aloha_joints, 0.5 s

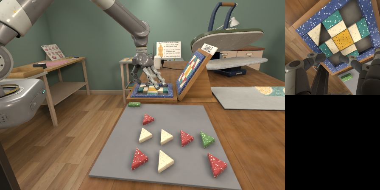R joints -35 41 -16 89 -4 61 59, 623 239 61, 2 -2 -100, 49 -87 2, 36, tips 0 -31 158, 30 124 157, 0 28 160, -30 124 157. Torso joints 791. Base. Camera 365 -609 340, 26 89 -36, 95 -30 -4
[-0.611, 0.708, -0.285, 1.551, -0.077, 1.059, 1.036, 0.24, 0.000, -0.031, 0.158, 0.030, 0.124, 0.157, 0.000, 0.028, 0.160, -0.030, 0.124, 0.157, 0.791, 0.000, 0.000, 0.000]

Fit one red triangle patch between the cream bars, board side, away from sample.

[-0.435, 0.571, -0.244, 1.787, -0.087, 0.926, 0.705, 0.24, 0.000, -0.031, 0.158, 0.030, 0.124, 0.157, 0.000, 0.028, 0.160, -0.030, 0.125, 0.158, 0.791, 0.000, 0.000, 0.000]
